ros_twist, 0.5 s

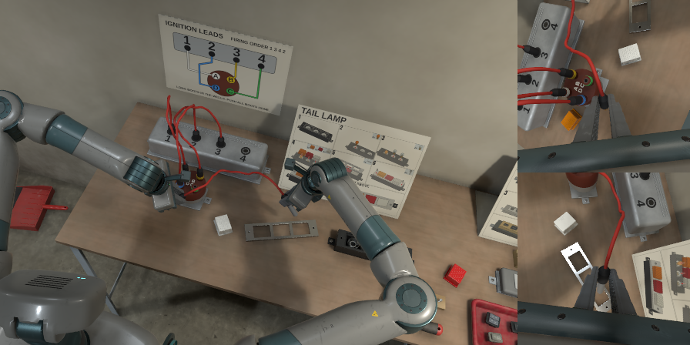R 630 -311 155, 21 31 -93, 94 -33 10, 21. L 550 -4 138, 38 -16 -91, -83 -48 -26, 17. Base. Camera -49 -296 1221, 57 7 -82, 25 -96 9

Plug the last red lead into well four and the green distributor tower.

right_twist: {linear: {x: 0.158, y: 0.134, z: 0.042}, angular: {x: 0.56, y: -0.16, z: -0.15}}
right_gripper: {position: 0.001}
left_twist: {linear: {x: 0.023, y: -0.016, z: 0.031}, angular: {x: -0.55, y: -0.24, z: 0.35}}
left_gripper: {position: 0.000}
cmd_vel: {linear: {x: 0.000, y: 0.000}, angular: {z: 0.000}}
